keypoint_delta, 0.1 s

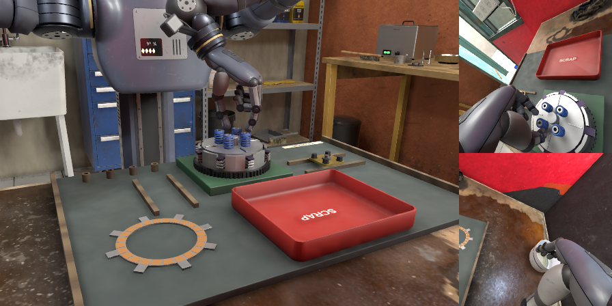R -342 -29 506, 0 100 0, 1 0 -100, 96, tips 15 -12 123, 21 106 124, 4 106 125, -13 107 122, -28 104 102. L 18 170 692, 0 100 0, -95 0 31, 15, tips 15 -26 124, 15 -67 125, 6 -43 74, -10 -40 66, -22 -39 60. Camera 268, 1 31 95, 100 -2 0

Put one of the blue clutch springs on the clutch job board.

R501500500 L500512500495501501504501498t500500500i499500500m500500499r500500500l500500500
